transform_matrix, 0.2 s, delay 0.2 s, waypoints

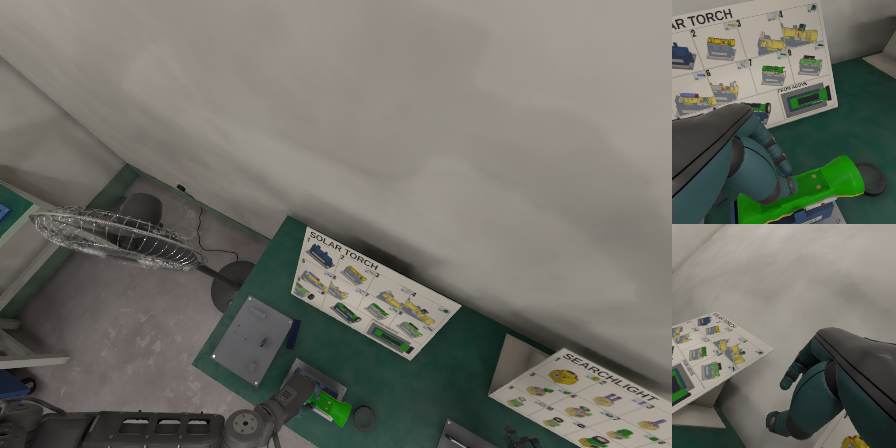R 55 -399 999, 72 27 -64, 57 30 76, 17, tips 15 24 124, 15 69 125, 6 44 75, -10 40 66. L 73 45 950, -24 -34 -91, -92 38 10, 0, tips 15 -36 124, 16 -57 125, 6 -43 74, -10 -40 66. Base. Head 6 69. Camera 216 6 1790, 36 4 -93, 10 -99 0
right matrix: -0.397 0.569 0.720 0.055 0.916 0.302 0.265 -0.399 -0.067 0.765 -0.641 0.999; gripper: 0.017; thumb: 0.015 0.024 0.124; index: 0.015 0.069 0.125; middle: 0.006 0.044 0.075; ring: -0.010 0.040 0.066
left matrix: -0.317 -0.919 -0.236 0.073 -0.860 0.383 -0.336 0.045 0.399 0.096 -0.912 0.950; gripper: 0.000; thumb: 0.015 -0.036 0.124; index: 0.016 -0.057 0.125; middle: 0.006 -0.043 0.074; ring: -0.010 -0.040 0.066
base: 0.000 0.000 0.000
head: 0.100 1.200

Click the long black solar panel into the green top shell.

right matrix: -0.397 0.569 0.720 0.055 0.916 0.302 0.265 -0.398 -0.067 0.765 -0.641 0.999; gripper: 0.016
left matrix: -0.316 -0.920 -0.233 0.073 -0.861 0.382 -0.337 0.045 0.399 0.094 -0.912 0.950; gripper: 0.063; thumb: 0.015 0.011 0.124; index: 0.015 -0.099 0.126
head: 0.099 1.201
